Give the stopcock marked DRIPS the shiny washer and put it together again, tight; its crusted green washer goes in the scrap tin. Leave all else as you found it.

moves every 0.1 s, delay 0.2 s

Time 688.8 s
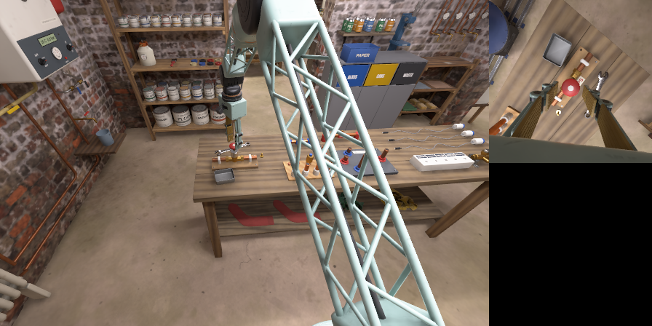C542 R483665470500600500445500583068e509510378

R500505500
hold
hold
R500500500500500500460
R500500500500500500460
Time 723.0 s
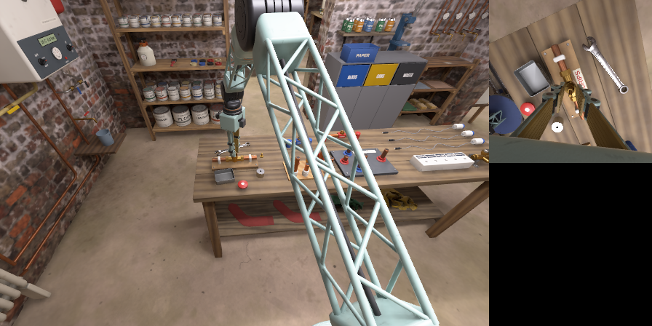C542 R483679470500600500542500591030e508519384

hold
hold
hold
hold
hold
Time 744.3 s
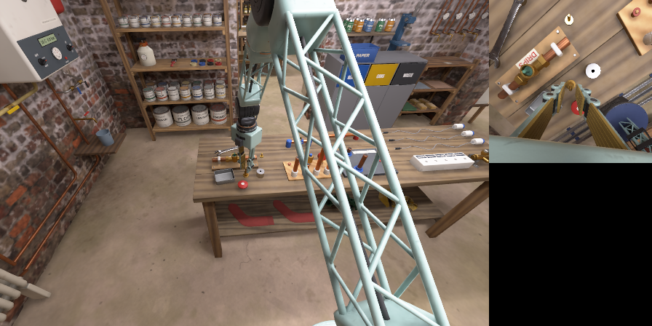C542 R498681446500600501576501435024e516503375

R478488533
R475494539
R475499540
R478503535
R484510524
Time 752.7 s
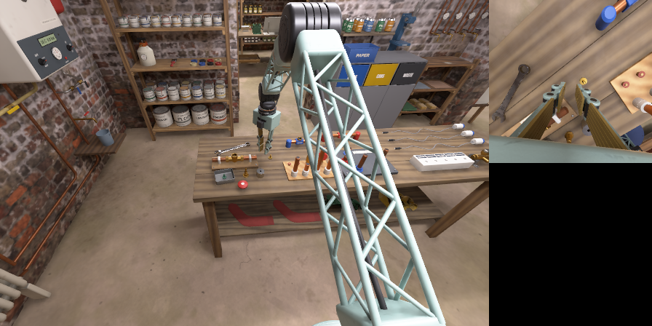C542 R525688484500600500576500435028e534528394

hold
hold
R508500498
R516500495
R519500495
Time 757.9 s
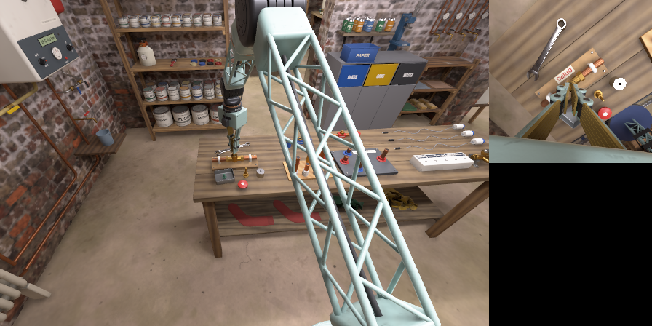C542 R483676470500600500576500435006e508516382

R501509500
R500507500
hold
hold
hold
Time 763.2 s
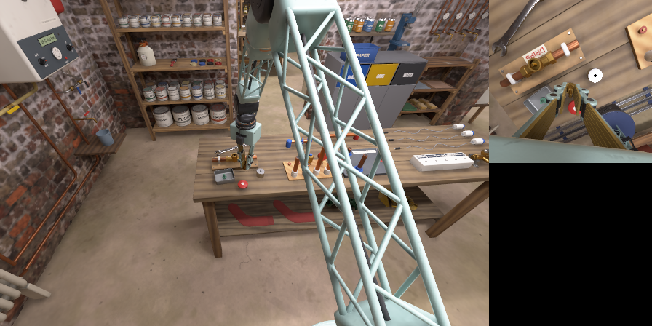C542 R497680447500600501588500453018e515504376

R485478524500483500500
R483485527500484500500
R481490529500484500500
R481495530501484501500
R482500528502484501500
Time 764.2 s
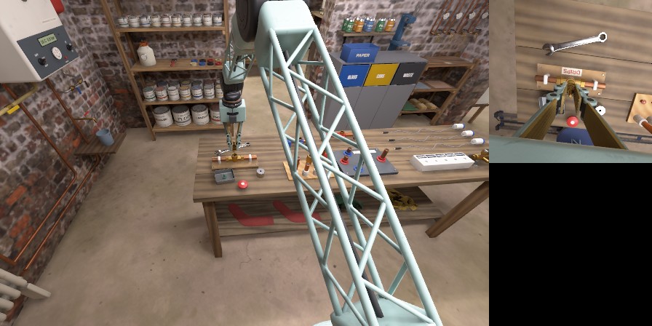C542 R482671470500600499600500509018e509513380

hold
hold
hold
R500504500
R500507500
R500511500
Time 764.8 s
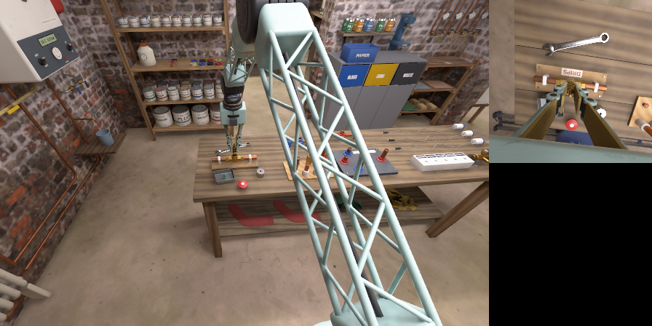C542 R483673470500600500600500509018e509515381

R500511499
R500510500
R500507500
R500504500
hold
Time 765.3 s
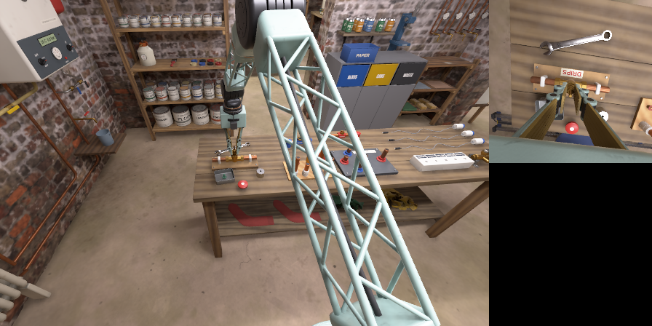C542 R483679470500600500600500509018e508518383

hold
R500502500500517500500
R500502500500534500500
R500502500500539500500
R500502500500539500500
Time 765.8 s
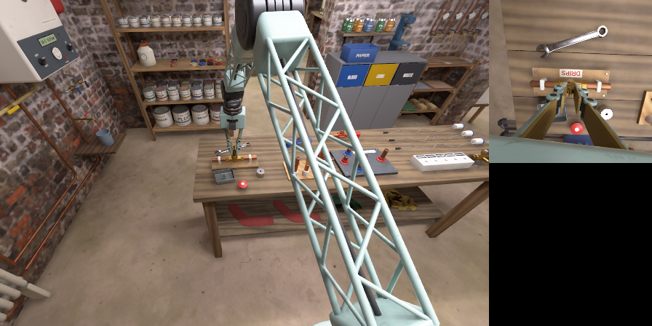C542 R483679470500600500599500484018e508518383

R500502500500539500500
R500502500500540500500
R500502500500540500500
R500502500500539500500
R500502500500540500500
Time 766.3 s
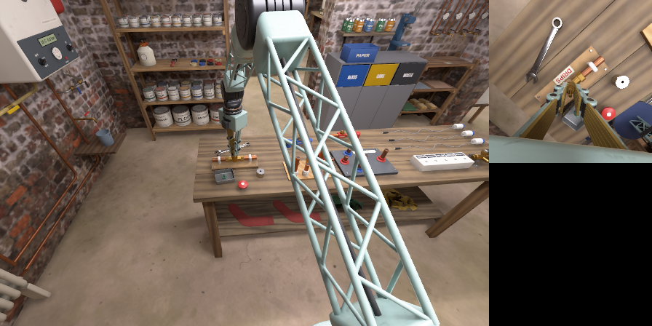C542 R483679470500600500567500426018e508518383

R500502500500540500500
R500502500500539500500
R500502500500539500500
R500502500500540500500
R500502500500540500500
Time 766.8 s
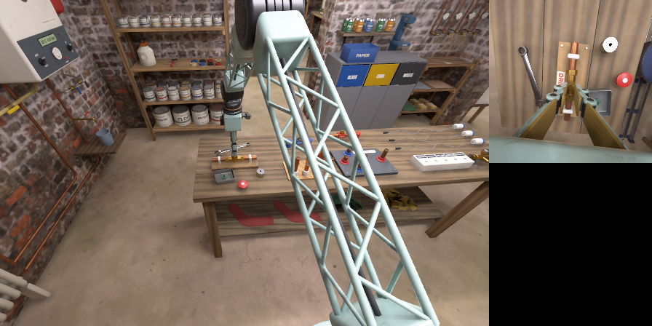C542 R483679470500600500490500400018e508518383

R500502500500539500500
R500502500500539501500
R500502500500540501500
R500502500500540500500
R500502500500540500500
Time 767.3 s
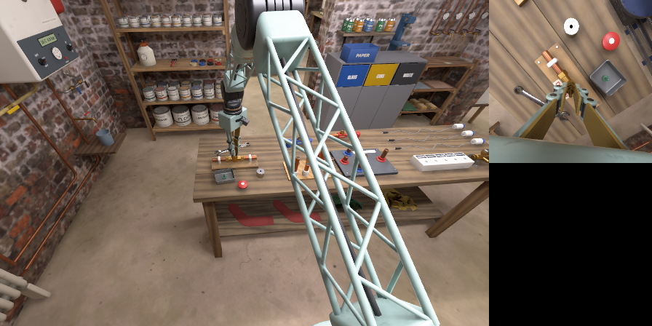C542 R483679470500600500424500434018e508518383

R500502500500539500500
R500502500500539500500
R500502500500540501500
R500502500500540501500
R500502500500539500500
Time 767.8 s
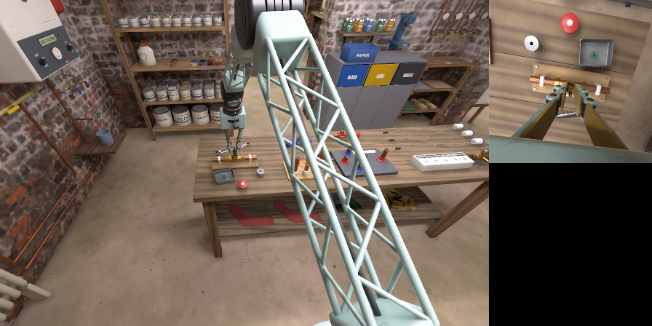C542 R483679470500600500400500504018e508518383

R500502500500539500500
R500502500500540501500
R500502500500540500500
R500502500500539500500
R500502500500539501500
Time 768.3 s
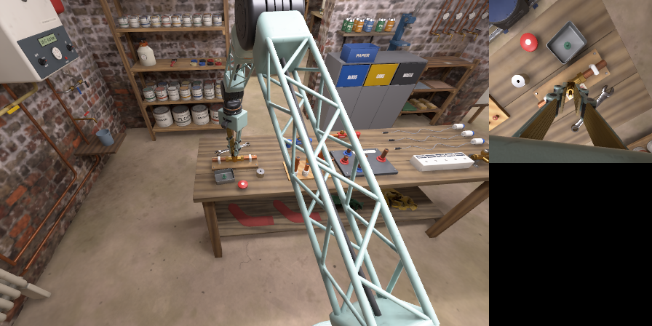C542 R483679470500600500425500566018e508518383

R500502500500540501500
R500502500500540500500
R500502500500539500500
R500502500500539500500
R500502500500540500500
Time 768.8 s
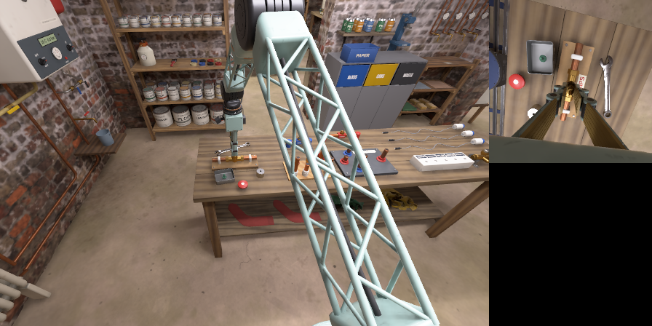C542 R483679470500600500498500600018e508518383

R500502500500540500500
R500502500500540500500
R500502500500539500500
R500502500500539500500
R500502500500537500500
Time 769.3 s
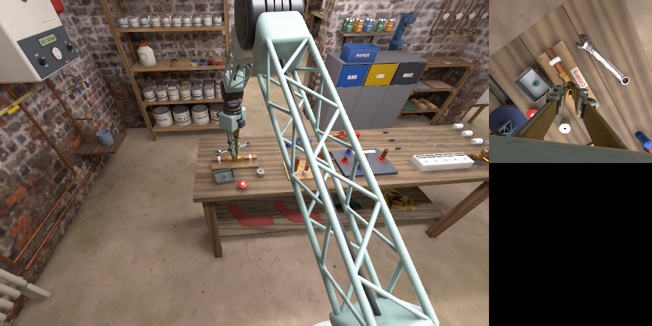C542 R482679470500600500568500574018e508518383

R500502500500523500500
hold
hold
hold
R500502500500500500512
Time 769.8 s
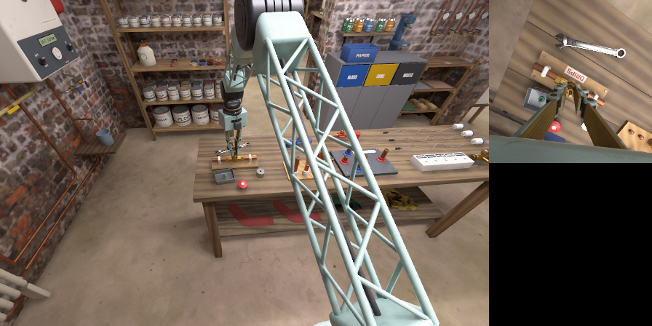C542 R483679470500600500589500546018e508518383

hold
hold
hold
R500499500500496500500
R500499500500488500500
R500498500500479500500
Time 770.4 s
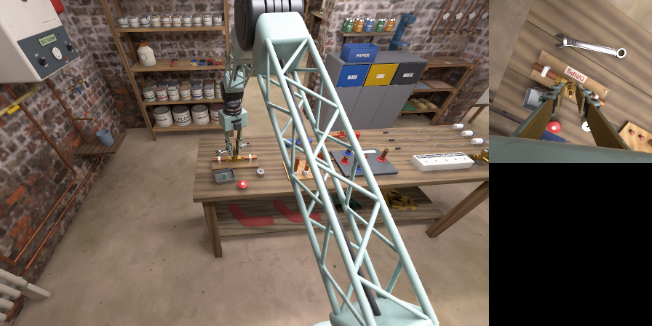C542 R483680470500600500589500546030e508519384

R500499500500469500500
R500500500500463500500
R500500500500461500500
R500500500500461500500
R500500500500461500500
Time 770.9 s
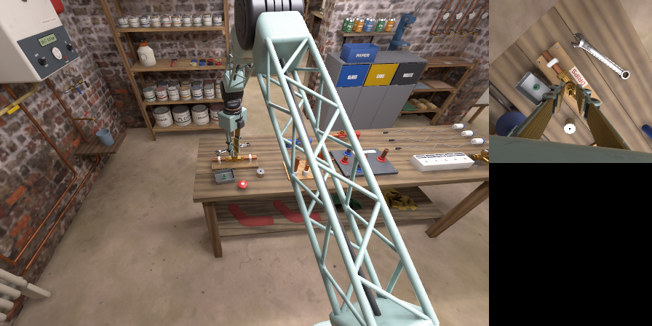C542 R483679470500600500552500585030e508518383

R500501500500461500500
R500500500500462500500
R500500500500462500500
R500500500500462500500
R500500500500461500500
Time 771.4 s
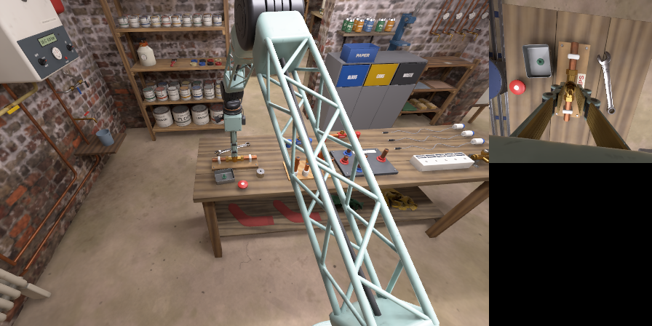C542 R482679470500600500487500599030e508518383

R500500500500461500500
R500500500500462500500
R500500500500462500500
R500500500500461500500
R500500500500461500500
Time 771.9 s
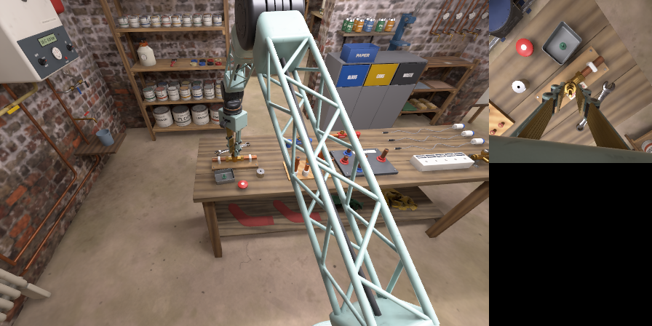C542 R482679470500600500418500558030e508518383

R500500500500461500500
R501500500500462500500
R501500500500462500500
R500500500500461499500
R499500500500461499500
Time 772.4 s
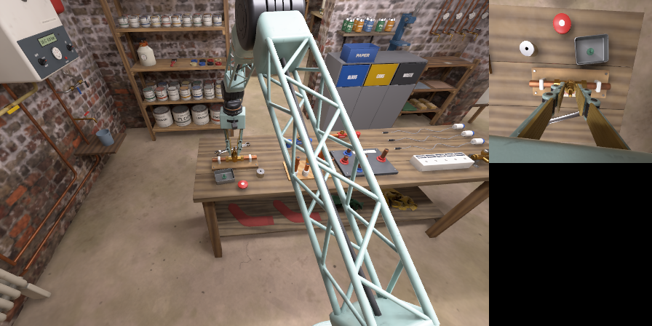C542 R483679470500600500401500486030e508518383

R499500500500462500500
R501500500500461500500
R501500500500461500500
R500500500500462500500
R500500500500462500500
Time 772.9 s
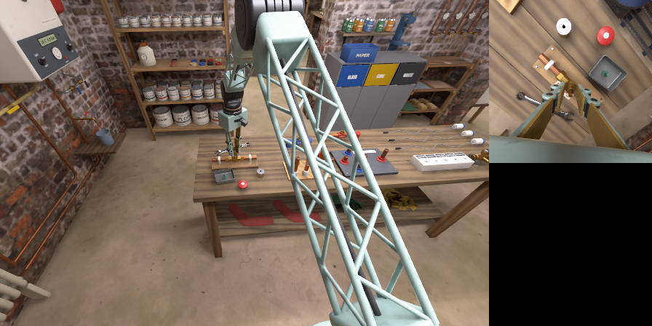C542 R483679470500600500432500427030e508518383

R500500500500461500500
R500500500500461500500
R500500500500461500500
R500500500500462500500
R500500500500462500500
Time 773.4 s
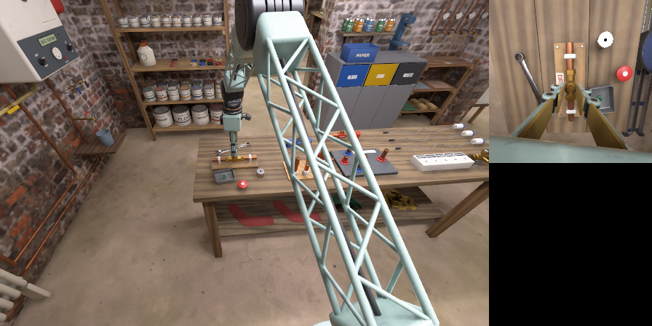C542 R483679470500600500508500400030e508518383

R500500500500461500500
R500500500500461500500
R500500500500462500500
R500500500500474500500
R500500500500490500500
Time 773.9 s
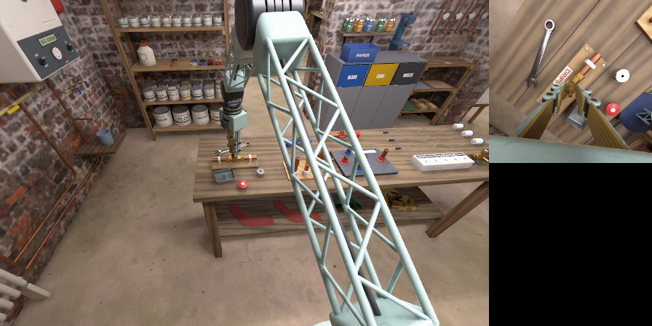C542 R483679470500600500569500427030e508518383

hold
R500500500500500500470
hold
hold
hold
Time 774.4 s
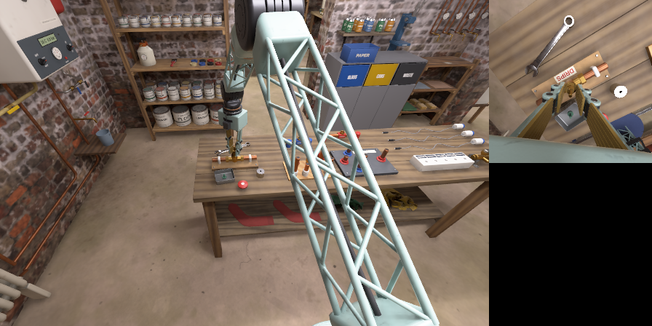C542 R483679470500600500584500446028e508518383

hold
hold
R500500500500501500500
R500500500500513500500
R500500500500529500500
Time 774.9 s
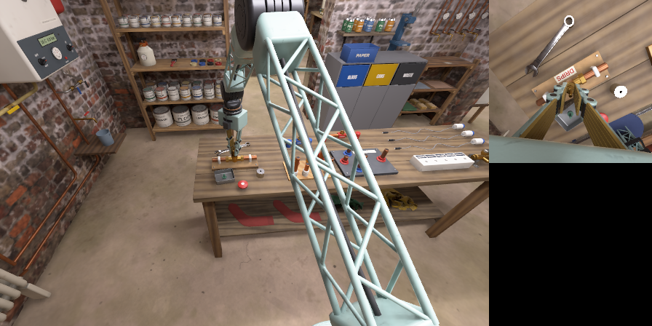C542 R483679470500600500584500446018e508518383

R500500500500538500500
R500500500500540500500
R500500500500540500500
R500500500500540500500
R500500500500540500500
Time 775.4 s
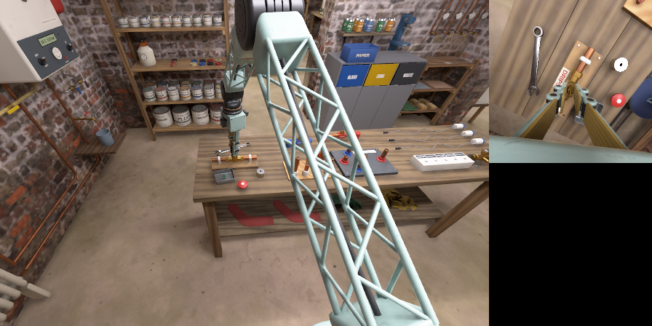C542 R483679470500600500538500408018e508518383

R500500500500540500500
R500500500500540500500
R500500500500540500500
R500500500500540500500
R500500500500540500500
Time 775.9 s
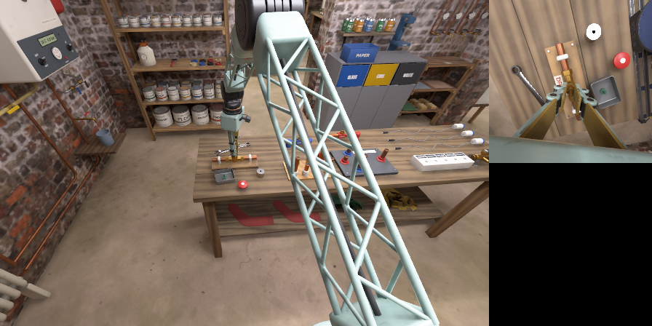C542 R483679470500600500462500408018e508518383

R500500500500540500500
R500500500500540500500
R500500500500540500500
R500500500500540500500
R500500500500540500500
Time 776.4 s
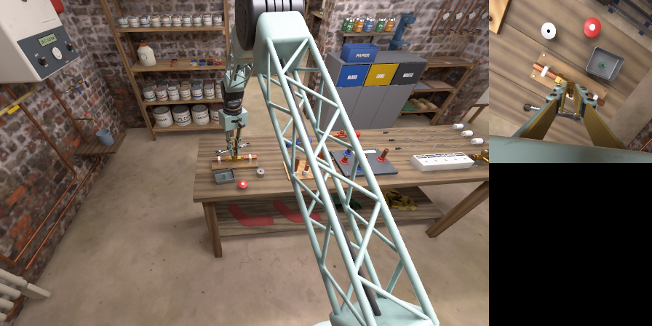C542 R483679470500600500408500461018e508518383

R500500500500540500500
R500500500500540500500
R500500500500540500500
R500500500500539500500
R500500500500539500500
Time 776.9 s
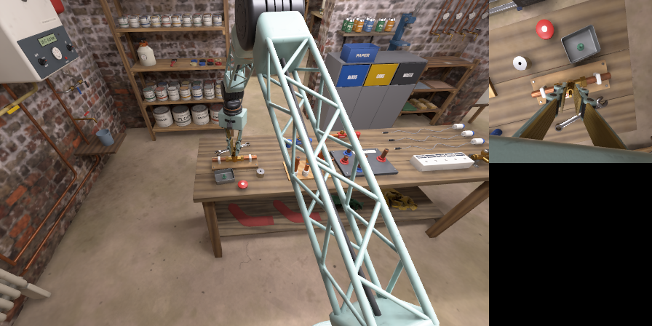C542 R483679470500600500410500544018e508518383

R500500500500540500500
R500500500500540500500
R500500500500540500500
R500500500500540500500
R500500500500540500500
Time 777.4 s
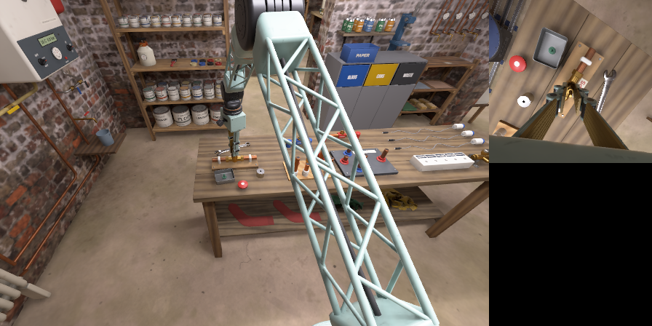C542 R483679470500600500467500594018e508518383

R500500500500540500500
R500500500500540500500
R500500500500540500500
R500500500500540500500
R500500500500540500500
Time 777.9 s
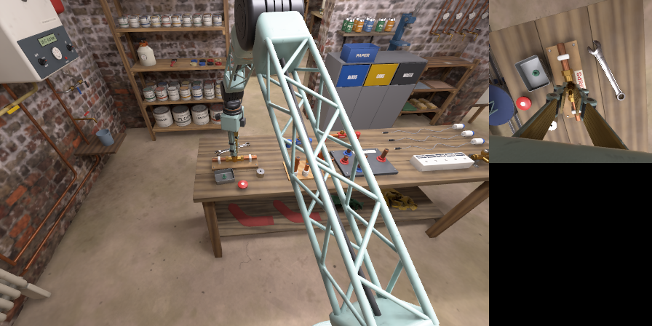C542 R482679470500600500535500594018e508518383

R500500500500541500500
R500500500500536500500
R500500500500521500500
hold
hold
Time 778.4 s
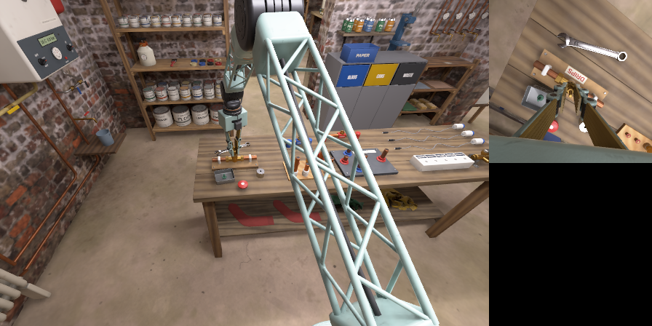C542 R483679470500600500589500546018e508518383

R500500500500500500512
hold
hold
hold
hold
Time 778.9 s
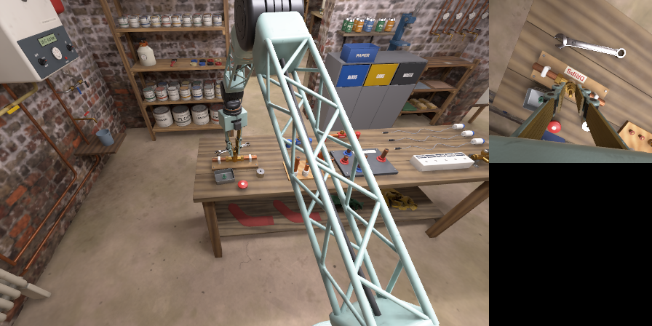C542 R483679470500600500589500546030e508518383

R500500500500489500500
R500500500500472500500
R500500500500463500500
R500500500500460500500
R500500500500460500500
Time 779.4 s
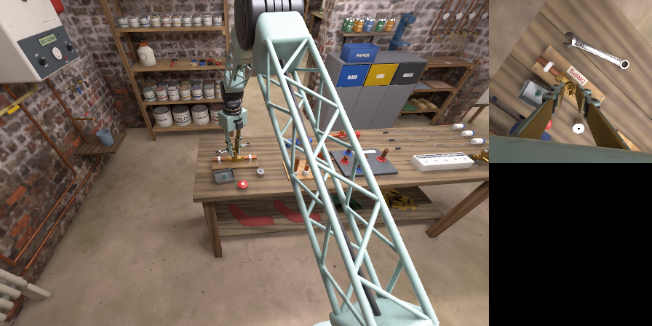C542 R483679470500600500573500568030e508518383

R500500500500460500500
R500500500500460500500
R500500500500460500500
R500500500500460500500
R500500500500460500500
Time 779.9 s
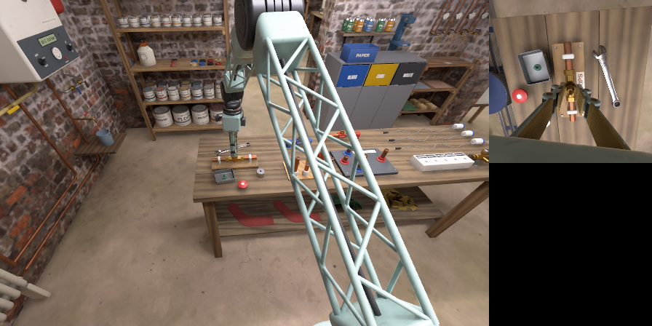C542 R482679470500600500496500600030e508518383

R500500500500460500500
R500500500500460500500
R500500500500460500500
R500500500500460500500
R501501500500460500500
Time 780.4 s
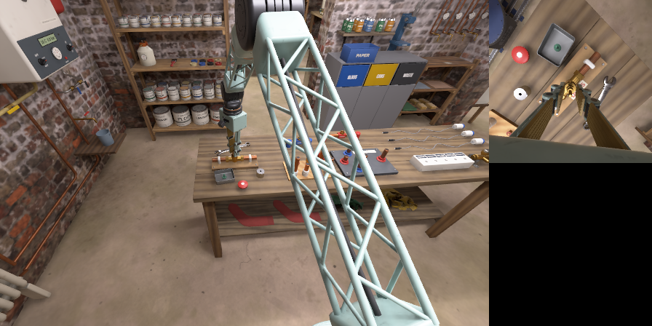C542 R482679470500600500427500568030e508518383

R501501500500460500500
R500500500500460500500
R499499500500460499500
R500500500500460499500
R500500500500460500500
